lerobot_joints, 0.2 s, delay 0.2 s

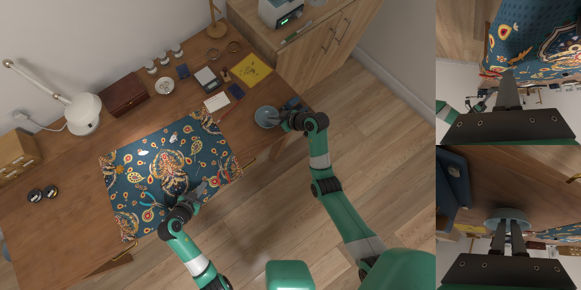R joints 36 48 81 -155 94 151, 529 -454 777, 67 4 -74, -6 100 0, 9. L joints -11 60 52 -139 87 124, 552 -67 781, 21 -70 -68, 96 28 0, 0. Torso joints 95. Base. Camera 353 -63 1697, 28 -17 -95, -74 -66 -10
{"right_j1.pos": 35.8, "right_j2.pos": 48.5, "right_j3.pos": 80.7, "right_j4.pos": -155.0, "right_j5.pos": 93.9, "right_j6.pos": 150.8, "right_grip.pos": 11, "left_j1.pos": -10.8, "left_j2.pos": 60.4, "left_j3.pos": 51.5, "left_j4.pos": -139.3, "left_j5.pos": 86.7, "left_j6.pos": 124.3, "left_grip.pos": 0, "t1.pos": 95.4, "forward.pos": 0.0, "left.pos": 0.0, "turn_left.pos": 0.0}

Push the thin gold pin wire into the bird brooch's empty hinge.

{"right_j1.pos": 35.8, "right_j2.pos": 49.5, "right_j3.pos": 81.1, "right_j4.pos": -154.9, "right_j5.pos": 95.3, "right_j6.pos": 151.4, "right_grip.pos": 12, "left_j1.pos": -10.8, "left_j2.pos": 60.4, "left_j3.pos": 51.5, "left_j4.pos": -139.3, "left_j5.pos": 86.7, "left_j6.pos": 124.2, "left_grip.pos": 0, "t1.pos": 95.4, "forward.pos": 0.0, "left.pos": 0.2, "turn_left.pos": 0.0}
